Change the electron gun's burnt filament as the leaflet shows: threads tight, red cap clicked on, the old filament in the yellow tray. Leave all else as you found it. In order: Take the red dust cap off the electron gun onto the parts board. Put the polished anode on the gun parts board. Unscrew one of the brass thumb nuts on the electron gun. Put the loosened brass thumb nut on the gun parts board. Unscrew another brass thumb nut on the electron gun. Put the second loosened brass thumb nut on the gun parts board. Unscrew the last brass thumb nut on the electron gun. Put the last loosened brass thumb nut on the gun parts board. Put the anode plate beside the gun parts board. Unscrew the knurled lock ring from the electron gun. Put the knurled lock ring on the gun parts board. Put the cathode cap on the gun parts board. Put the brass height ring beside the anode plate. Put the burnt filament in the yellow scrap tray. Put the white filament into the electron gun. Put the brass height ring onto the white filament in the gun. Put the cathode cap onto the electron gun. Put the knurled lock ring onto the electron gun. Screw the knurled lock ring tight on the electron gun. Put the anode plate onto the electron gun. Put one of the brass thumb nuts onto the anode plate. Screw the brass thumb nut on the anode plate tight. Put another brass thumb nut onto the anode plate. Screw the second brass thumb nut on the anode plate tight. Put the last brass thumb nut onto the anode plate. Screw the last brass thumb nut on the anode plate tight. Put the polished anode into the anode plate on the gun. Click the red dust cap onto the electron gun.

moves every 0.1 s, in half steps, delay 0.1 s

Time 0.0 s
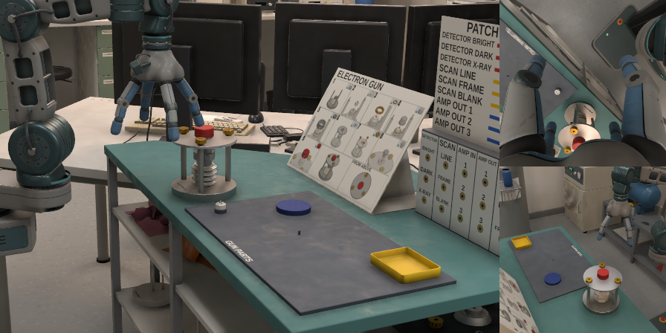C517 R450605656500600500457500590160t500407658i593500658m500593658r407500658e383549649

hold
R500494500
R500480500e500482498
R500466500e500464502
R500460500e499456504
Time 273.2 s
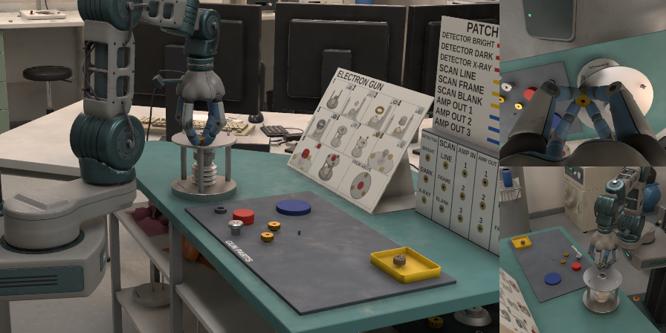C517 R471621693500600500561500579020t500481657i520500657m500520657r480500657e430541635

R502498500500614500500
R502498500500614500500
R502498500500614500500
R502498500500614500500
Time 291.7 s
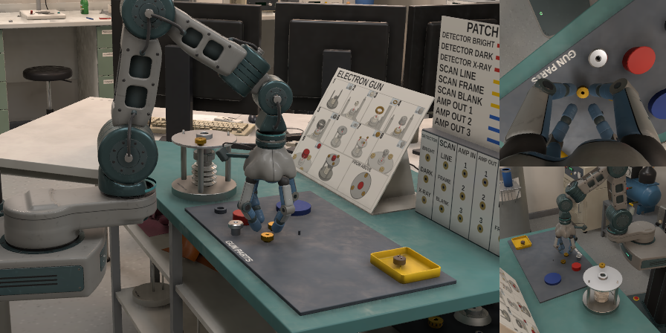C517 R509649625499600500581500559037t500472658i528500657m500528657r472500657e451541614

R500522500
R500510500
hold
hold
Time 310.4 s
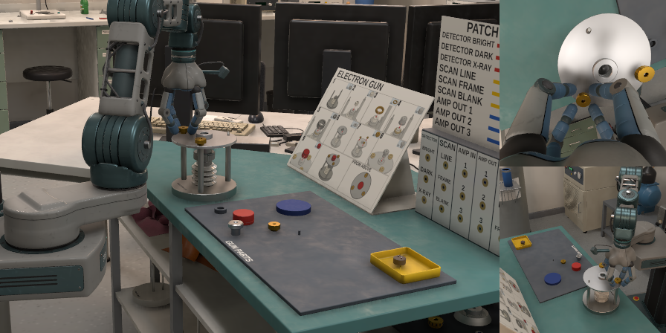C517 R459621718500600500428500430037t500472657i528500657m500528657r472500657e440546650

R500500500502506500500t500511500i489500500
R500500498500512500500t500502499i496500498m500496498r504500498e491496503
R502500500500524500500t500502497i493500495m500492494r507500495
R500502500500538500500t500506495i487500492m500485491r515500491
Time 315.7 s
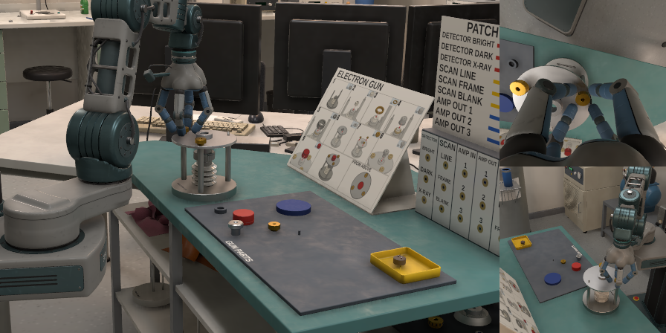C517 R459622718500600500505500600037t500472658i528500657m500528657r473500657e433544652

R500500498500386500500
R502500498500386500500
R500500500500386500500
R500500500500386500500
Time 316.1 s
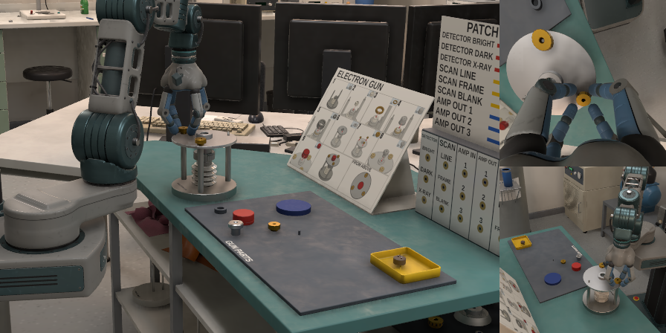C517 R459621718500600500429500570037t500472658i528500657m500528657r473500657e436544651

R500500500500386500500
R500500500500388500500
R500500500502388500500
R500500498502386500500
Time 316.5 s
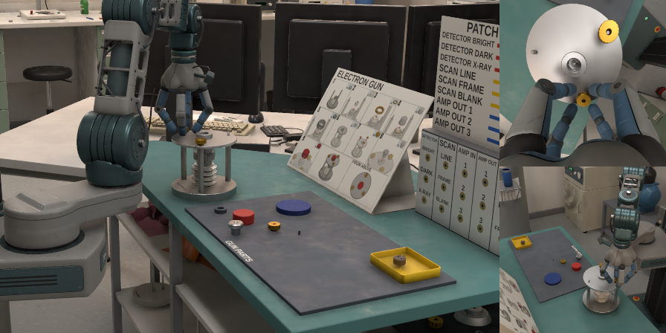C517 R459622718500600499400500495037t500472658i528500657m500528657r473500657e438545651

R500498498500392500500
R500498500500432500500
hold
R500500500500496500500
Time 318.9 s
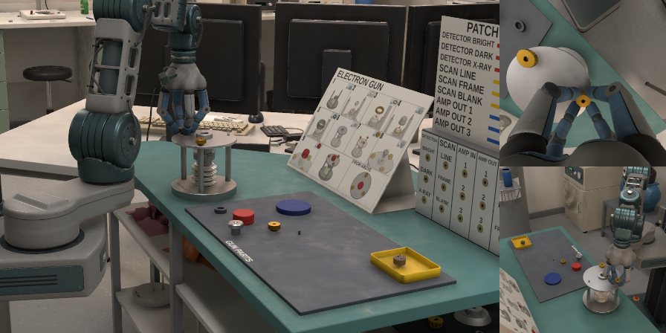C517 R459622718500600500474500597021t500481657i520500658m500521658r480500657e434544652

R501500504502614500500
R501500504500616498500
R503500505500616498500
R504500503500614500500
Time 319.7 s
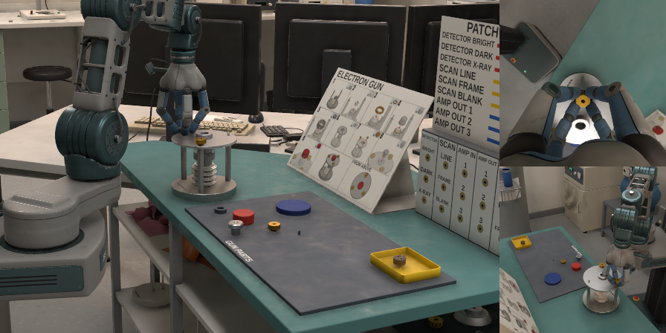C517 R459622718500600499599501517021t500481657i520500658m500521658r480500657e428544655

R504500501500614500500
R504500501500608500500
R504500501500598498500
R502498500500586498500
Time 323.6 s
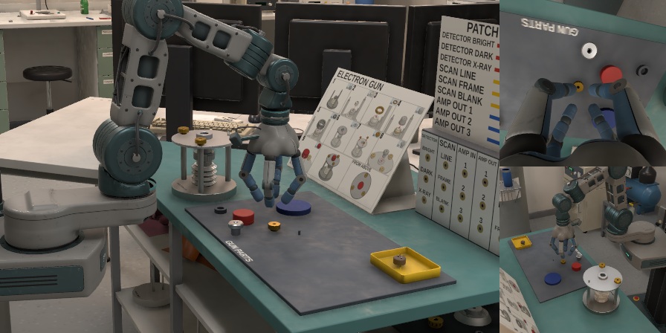C517 R512640642499600500514500599038t500472657i527500657m500528658r471500657e452542617

hold
hold
hold
R500522500
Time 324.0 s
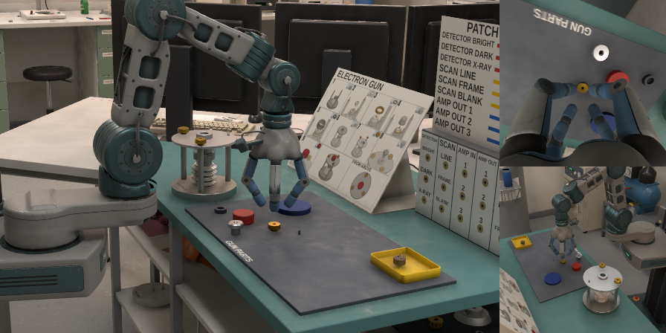C517 R512641641500600500506500600038t500472657i527500657m500528658r471500657e454542616

R502544498
R502554498
R500550500
R498536500
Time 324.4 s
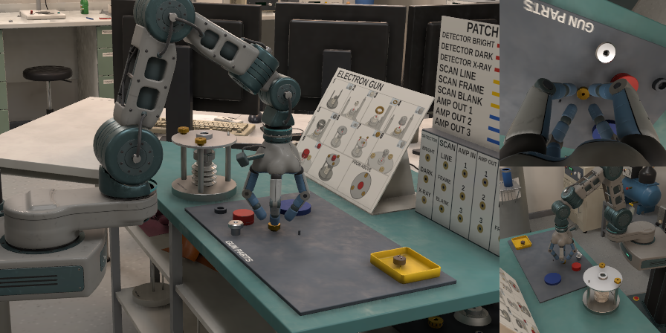C517 R513650641500600500506500600038t500472657i527500657m500528658r472500657e457543618

R498522500
R500510500
hold
hold
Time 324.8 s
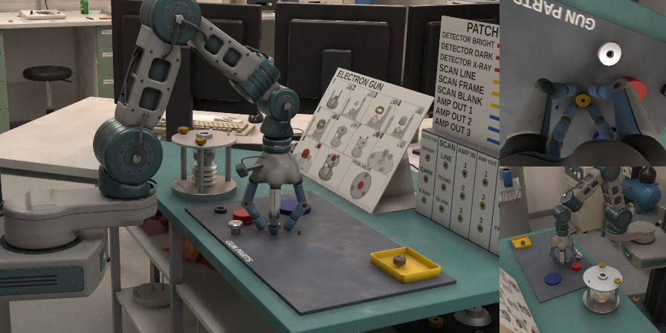C517 R513654641500600500506500600038t500472657i527500657m500528658r472500657e460544619

hold
Rt500512500i489500500m500488500r512500500
hold
Rt500506500i495500500m500494500r506500500
Rt500503498i494500497m500494497r505500497
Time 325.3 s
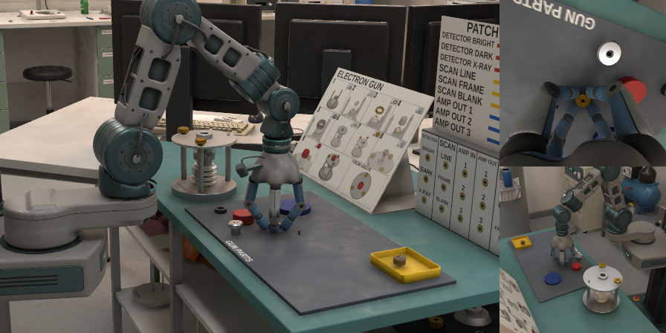C517 R513654641500600500506500600022t500480658i521500658m500521658r479500658e460544619

Rt500506495i489500493m500488493r511500493
Rt500510494i483500491m500483490r516500491
hold
R500496500
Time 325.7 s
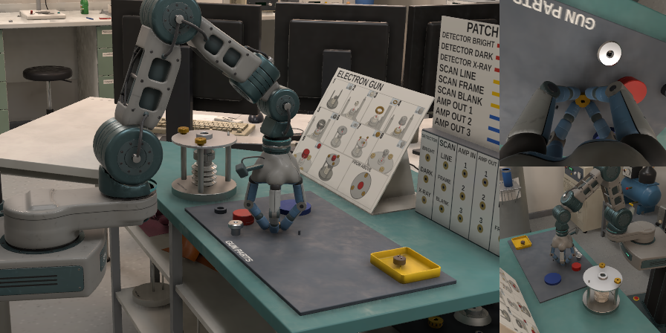C517 R513654641500600500506500600020t500481656i519500656m500520657r480500656e460544619

R500488500i484500492m500484492
R500474500
R500458500
R496444510500482500500
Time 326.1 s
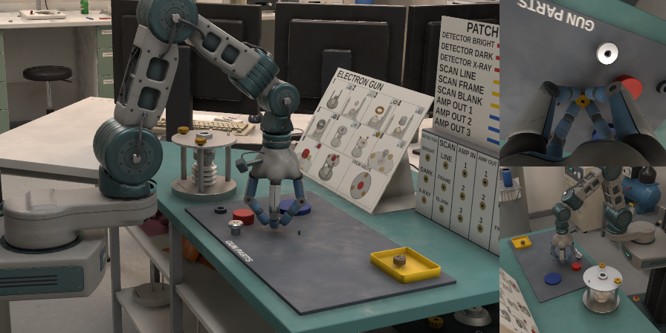C517 R513650641500600500506500600020t500481656i519500656m500520657r481500656e459544619

R490432527500454500500
R483428552500432500500
R476430575500424502500
R469434590500424502500
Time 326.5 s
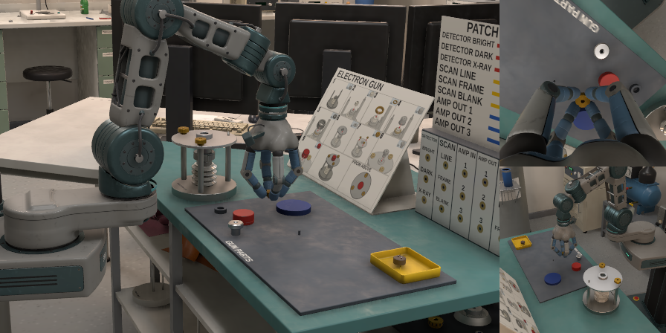C517 R510636648501600500471500596020t500481656i519500656m500519657r481500656e452542617

R468436596500424502500
R466436598500424500500
R466438598500424500500
R465446602500424500500
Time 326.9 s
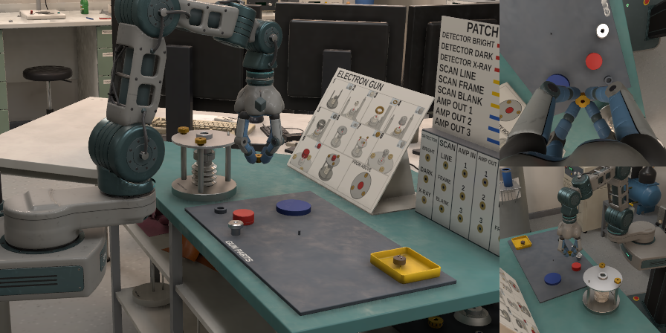C517 R503622669501600500425501566020t500481656i519500656m500520657r481500656e449542622

R464460606500426502500
R464476610500426502500
R463490614502424500500
R464498610502424500500
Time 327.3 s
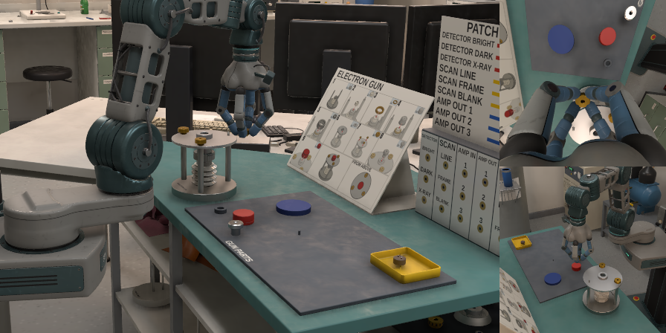C517 R495615691500600499401500516020t500481656i519500656m500520657r481500656e451544633

R465500600502426500500
R470500586502426500500
R474500571502424500500
R484500546500440500500
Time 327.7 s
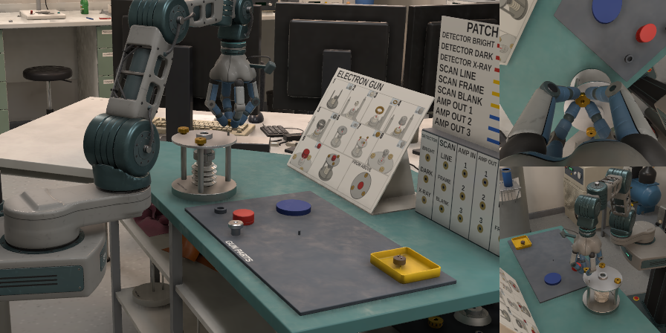C517 R488615711500600500408499462020t500481656i519500656m500519657r481500656e452549648

R494500521502470498500
hold
hold
R500500498500502500500
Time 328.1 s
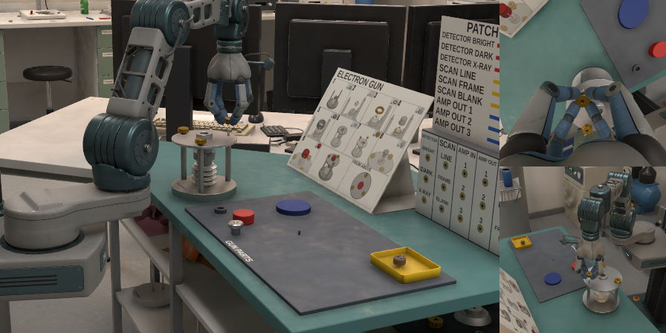C517 R487615716500600500418500443020t500481656i519500656m500519657r481500656e452551652

R500500500
hold
R500500500
R502510500
R502518502
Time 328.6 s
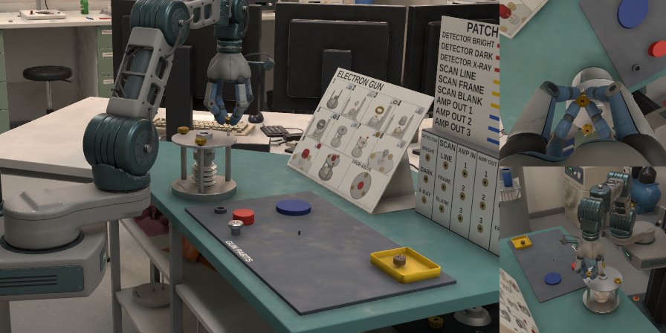C517 R487615716500600500417500444020t500481656i519500656m500519657r481500656e452551652

R502520502i484499491r515499492
R500516500i484499491r515499492
R500512498i484499491r515499492
R500510498i484499492r515499492
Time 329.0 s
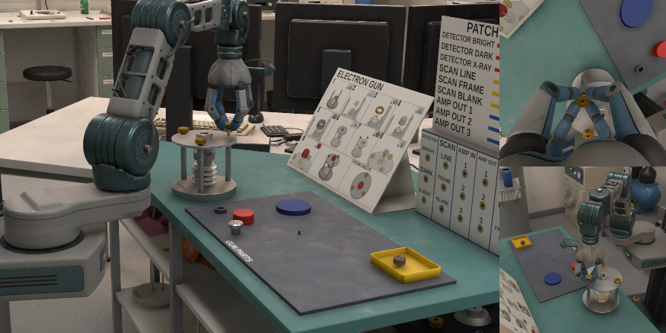C517 R487619716500600500417500444020t500481656i519500656m500519657r481500656e453551652

R498512500i484499492r515499492
R498512500i484499492r515499492
Ri484499492r515499493
Ri484499492r515499493
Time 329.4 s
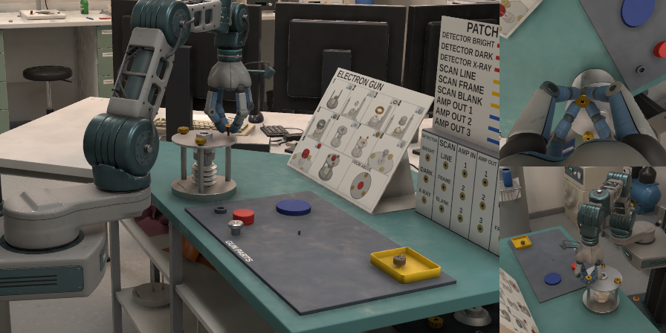C517 R487620716500600500417501444020t500481656i519500656m500519656r481500656e453551652

Ri484499492r515499493
Ri484499492r515499493
Ri484499492r515499493
R500508500i484498492r515498493
R500504500i484498492r515498493
R498500500i484498492r515498493
R498500498i484498492r515498493
Ri484498492r515498492
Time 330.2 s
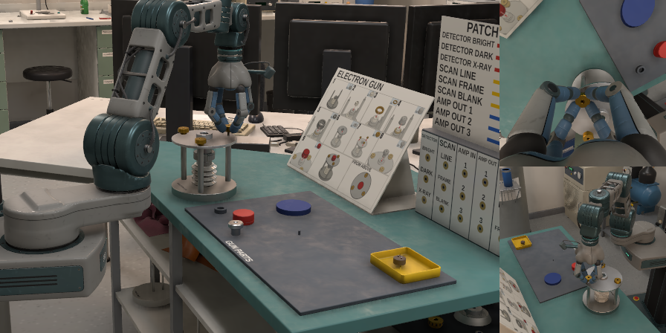C517 R487620716500600500417500444020t500481656i519500656m500519656r480500656e453551652

R500502500i484498492r515498492
R500504500i484498492r515498492
R500506500i484498492r515498493
R500504500i484498492r515498493
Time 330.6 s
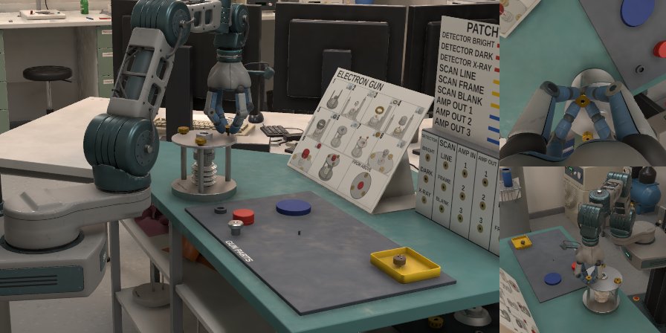C517 R487620716500600500417500444020t500481656i519500656m500519657r481500656e453551652

R500504500i484498492r515498493
Ri484498492r515498493
Ri484498492r515498493
Ri484498492r515498493
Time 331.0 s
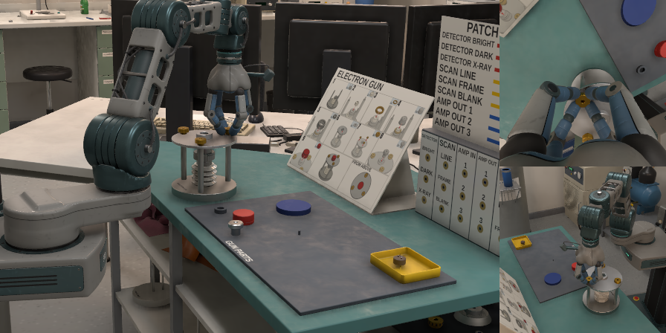C517 R487621716500600500417500444020t500481656i519500656m500520657r480500656e453551652

Ri484498492r515498493
Ri484498492r515498492
R502500500500504500500i484498492r516498492
R502500500500522500500i484498492r516498492
R502500500500546500500t500508497i484498492r515498492
R502500500500576500500i484498492r515498492
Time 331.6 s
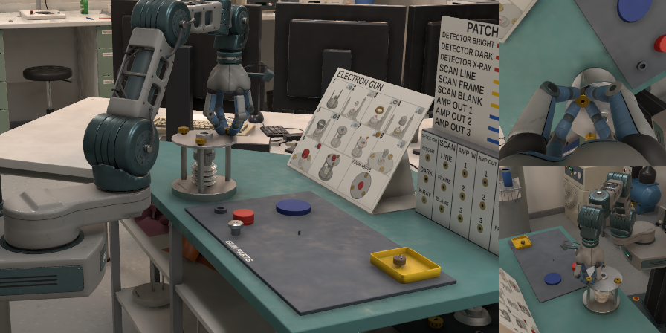C517 R487621716500600500412500453020t500481656i519500656m500520657r481500656e453551652

R502500500500600500500i484498491r515498492
R502500500500612500500t500508496i483498491r515498492
R502500500500616500500i483498491r515498492
R502500500500616500500i483498491r515498492
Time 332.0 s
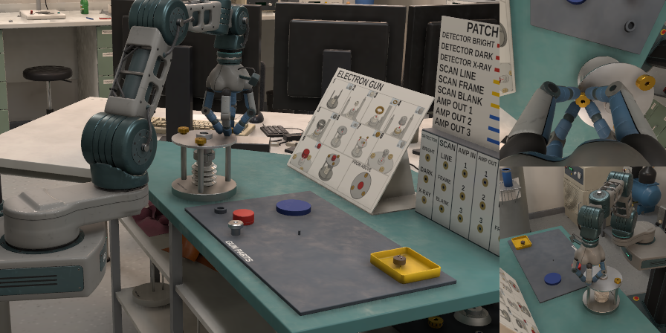C517 R487621716500600500403500523020t500481656i519500656m500520657r481500656e452550653

R502500500500616500500i483498491r515498492e484494512
R502500500500616500500i483498491r515498492
R502500500500616500500i483498491r515498492
R502500500500616500500i483498492r515498493
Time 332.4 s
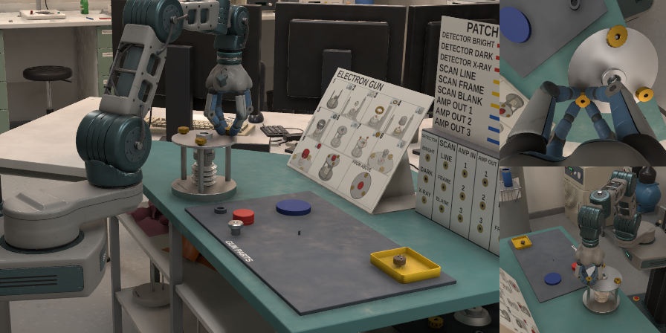C517 R486621716500600500452500588020t500481656i519500656m500519657r481500656e449549655

R502500500500616500500i483498492r515498493
R502500500498616500500i483498492r515498493
R502500500500616500500i483498491r515498492
R502500500500616500500i483498491r515497492
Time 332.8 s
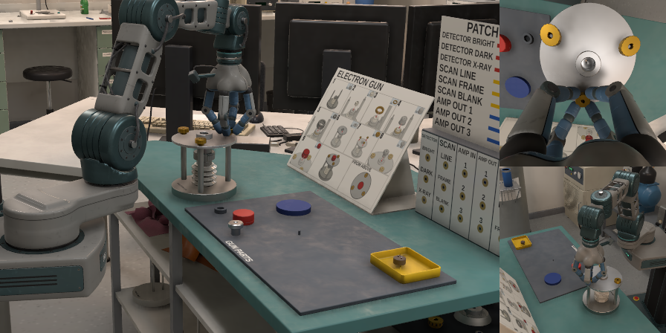C517 R486621716500600500532500595020t500481656i519500657m500519657r481500656e446549656

R502500500500614500500i483497491r515497492
R502500500500614500500i483497491r515497492
R502500498500616500500i483497491r515497492
R502500498500616500500i483497491r515497492
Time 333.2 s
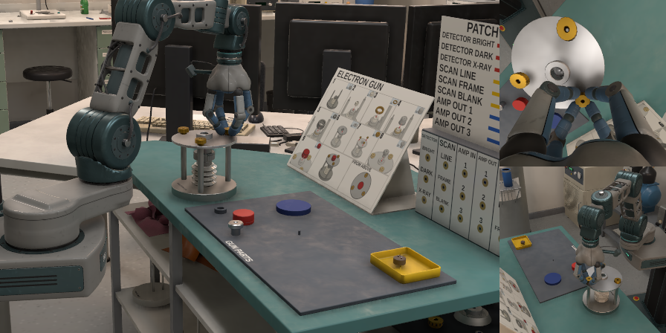C517 R486621716500600500592500540020t500480656i519500656m500519657r481500656e444549658

R502500500500614500500i483497491r515497492
R502500500500614500500i483497491r515497492
R502500498500614500500i483497491r515497492
R502500498500614500500i484497491r516497492
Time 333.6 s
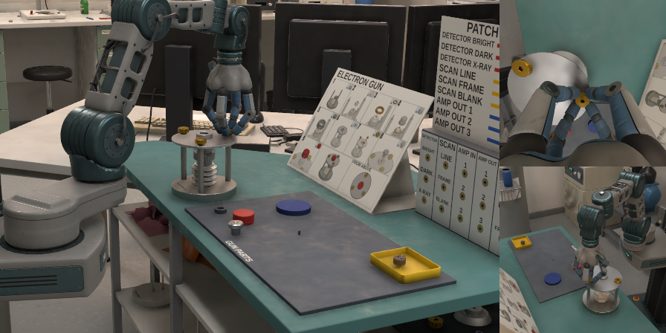C517 R487622716500600500591500458020t500480656i519500656m500519657r480500656e442549660

R502500500500614498500i484497491r516497492
R500500500500614498500i484497491r516497492
R500500500500608500500i484497492r516497492
R502500500500568500500i484497492r516497492
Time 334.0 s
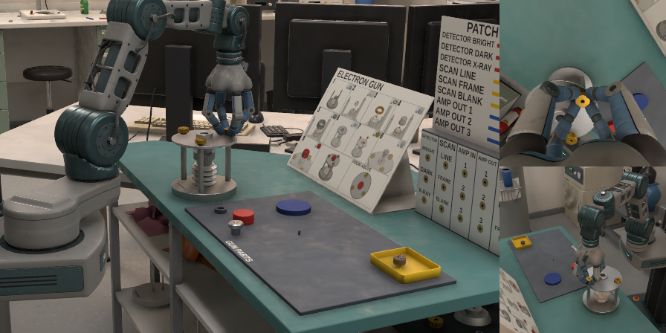C517 R487622716500600500531500405020t500481656i519500656m500519657r480500656e440549661

R502500500500526500500i484497491r516497492
Ri484497491r516497492
Ri484497492r516497492
Ri484497492r516497492
Rt500504498i492498496m500492496r508498496
R502500500500498500500t500499500i500500499m500499500r499500500
R502500500500486500500t500498500i502500500m500502500r498500500
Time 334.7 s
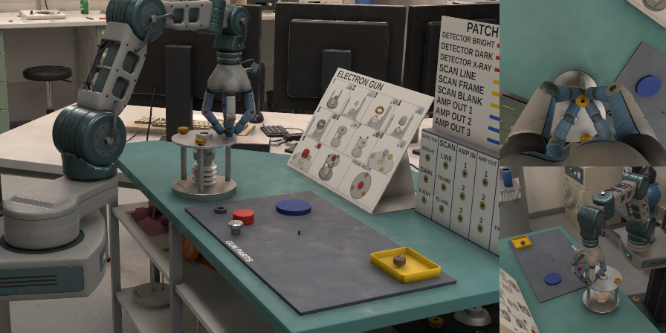C517 R487622716500600500510500401020t500480656i519500656m500519657r480500656e439549662

R500500500500466500500t500496500i504500500m500504500r496500500
R500500498500438500500t500496500i504500500m500504500r496500500
R500500498500410500500
R500500500500392500500t500498500m500503500
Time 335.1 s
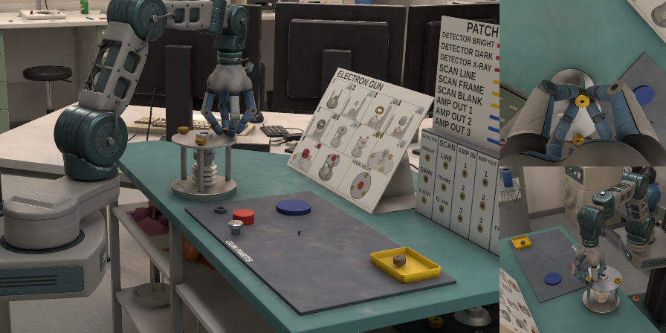C517 R487622716500600500533500406028t500477656i523500656m500523657r476500657e440549661

R500500500500386500500t500498500i503500500m500503500r498500500
R500498500500386500500t500498501i503500501
R500498500500386500500t500498501i503500501m500502500r498500500e507498495
R500500500500386500500r498500501
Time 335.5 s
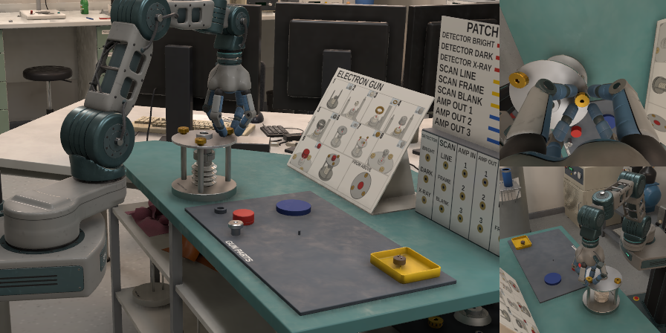C517 R487621716500600500591500459033t500474657i526500656m500526657r474500657e442549660

R500500500500386500500t500499500
R500500498500386500500
R500500498500386502500
R500500500500386502500
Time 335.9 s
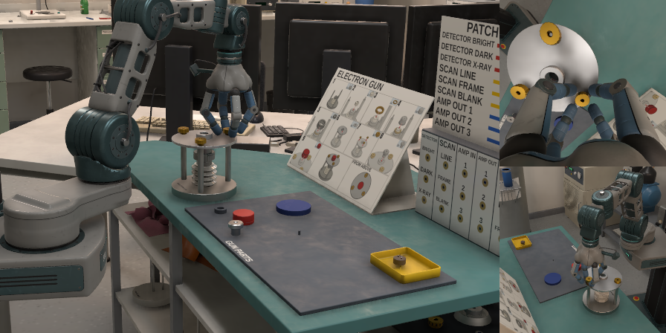C517 R487621716500600500592499540036t500472657i527500657m500527657r472500658e444548658

R500500500500386500500
R500498500500386500500
R500498500500386500500
R500500500500388500500
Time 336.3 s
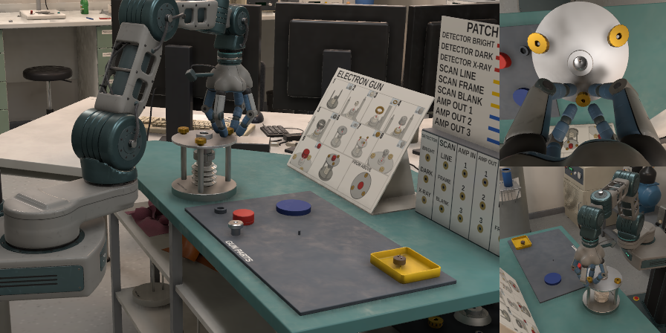C517 R487621716500600500532500595036t500472657i527500657m500527657r472500658e447549656

R500500498500388500500
R500498500500386500500
R500500500500386500500
R500500500500386500500
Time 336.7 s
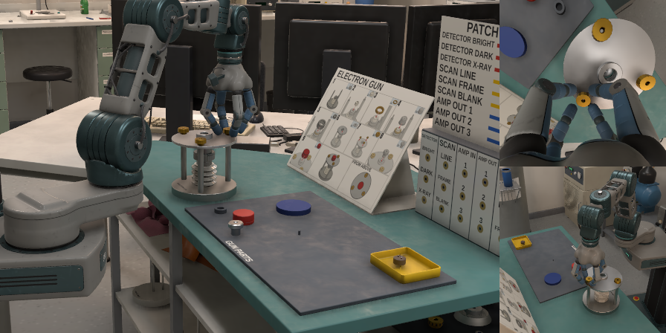C517 R487621716500600500451500587036t500472657i527500657m500527657r472500658e449549654

R500500500500386500500
R500498500500386500500
R500500500500386500500
R500500498500386500500
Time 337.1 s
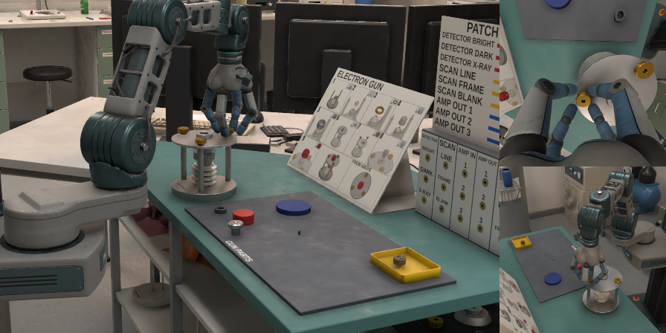C517 R487621716500600500403500523036t500472657i527500657m500527657r472500658e451550653

R500500500500386500500
R500498500502412500500
R498500500502456500500
R500500498500488500500
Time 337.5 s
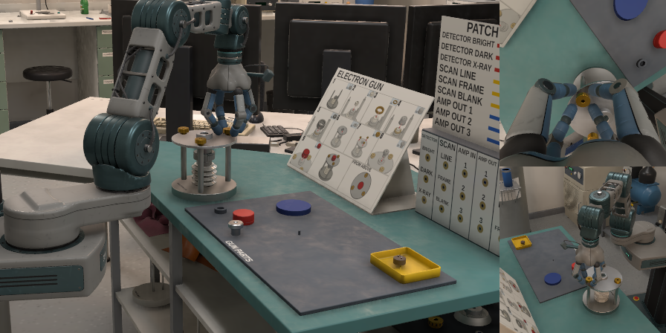C517 R487621716500600500414500449036t500472657i527500657m500527657r472500658e453551652

hold
hold
Rt500505500i495500500m500495500r507500499
R500500500500502500500t500511500i489500500m500489500r512500499
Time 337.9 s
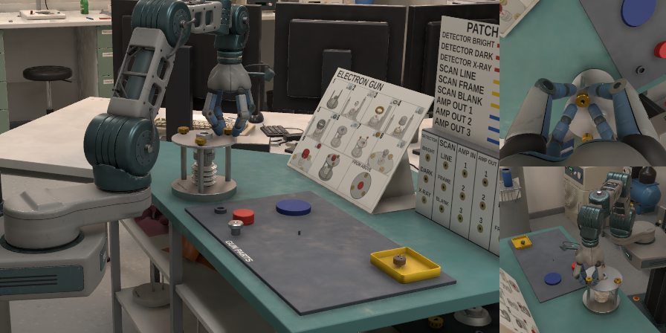C517 R487621716500600500417500444036t500472657i527500657m500527657r472500658e453551652

R500500500500506500500t500511500r511500500
R500500500500512500500t500502498i496500498m500496498r505500498
R500500500500524500500t500503497i493500495m500492495r509500495
R500500500500540500500t500507494i487500491m500486491r515500490
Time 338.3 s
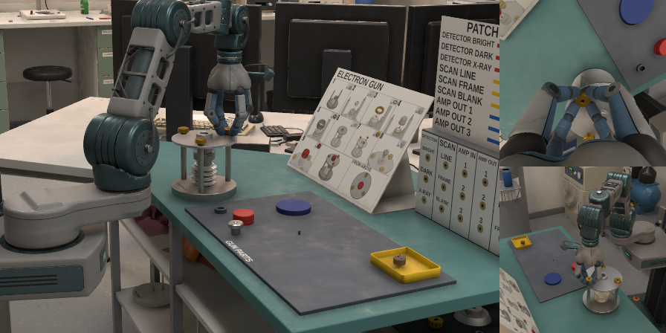C517 R487621716500600500415500448023t500480658i520500658m500522658r478500658e453551652

R500498500500570500500r515500492
R500498500500596500500t500508496i486500493m500486492r515500492
R500496500500610500500t500507497m500486493
R500496500500614498500
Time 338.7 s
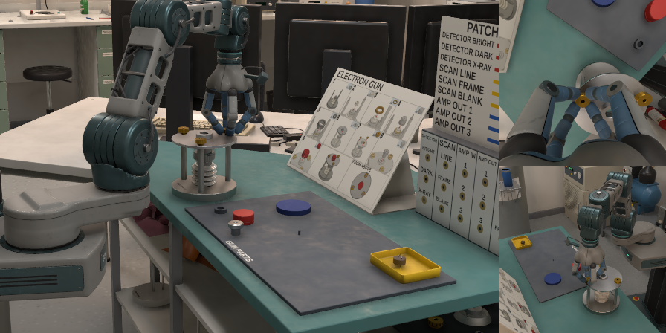C517 R487622716500600500400500492021t500481655i519500656m500520656r480500656e452551653

R500496500500614498500e482494509
R502496500500614500500
R502496500500614500500
R502496500500614500500
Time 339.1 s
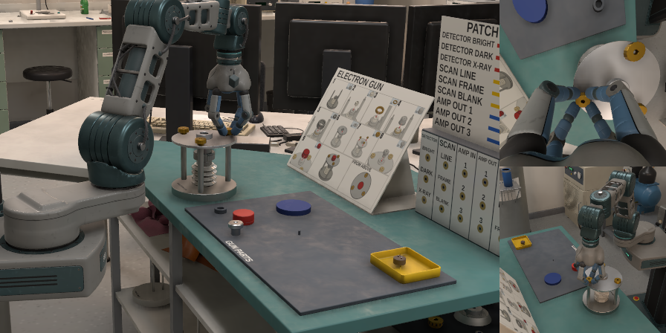C517 R487622716500600500427500569021t500480655i520500656m500520656r480500656e449550654

R502496500500616500500
R502496500500616500500
R502496500500614500500
R502496500500614500500
